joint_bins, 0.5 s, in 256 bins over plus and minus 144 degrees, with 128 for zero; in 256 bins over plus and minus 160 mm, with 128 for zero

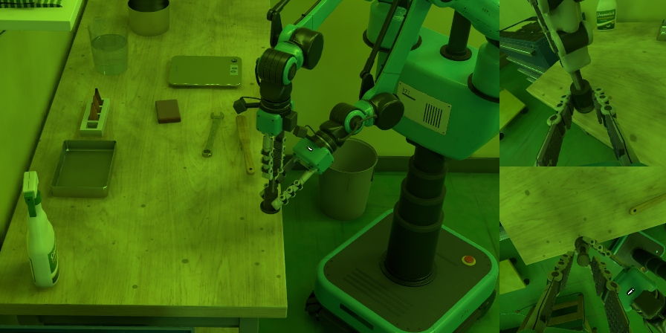R joints -15 65 96 0 90 -90, 753 20 186, -1 0 -100, -97 -26 1, 34. L joints -15 56 159 -14 31 17, 745 20 92, 86 -10 -50, -11 -99 0, 30. Torso joints 282. Camera 1819 966 1275, -57 -55 -61, -70 71 2

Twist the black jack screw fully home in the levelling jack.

128 128 128 128 128 76 76 128 128 128 128 128 128 45 128
